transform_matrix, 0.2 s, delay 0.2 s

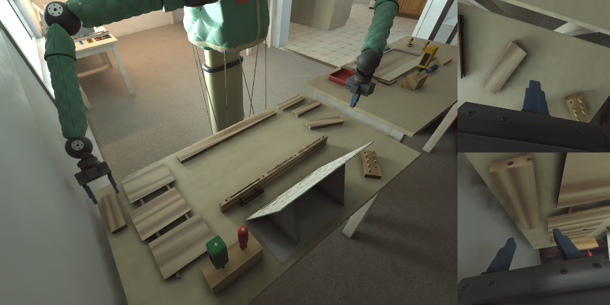R 450 -936 92, 68 0 -73, -3 100 -3, 70. L 705 191 152, 0 0 -100, 100 3 0, 0. Base. Camera 1168 -803 782, -62 37 -69, 57 82 -7
right matrix: -0.728 -0.032 0.684 0.450 -0.042 0.999 0.002 -0.936 -0.684 -0.027 -0.729 0.092; gripper: 0.070
left matrix: -0.025 1.000 0.000 0.705 1.000 0.025 0.000 0.191 0.000 0.000 -1.000 0.152; gripper: 0.000
base: 0.000 0.000 0.000

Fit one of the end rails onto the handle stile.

right matrix: -0.708 0.013 0.706 0.434 0.006 1.000 -0.012 -0.948 -0.706 -0.005 -0.708 0.079
left matrix: -0.025 1.000 0.000 0.705 1.000 0.025 0.001 0.191 0.001 0.000 -1.000 0.152
